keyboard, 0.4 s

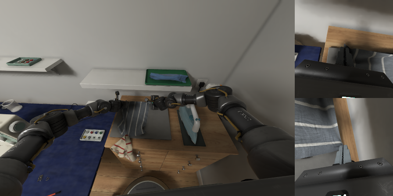R 18 625 576, -38 64 66, 4 -70 71, 2. L -196 636 581, 13 65 75, 99 0 -17, 4. Base. Head -5 45. Camera 1524, 0 71 71, 100 0 0

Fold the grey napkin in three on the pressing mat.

L> x1
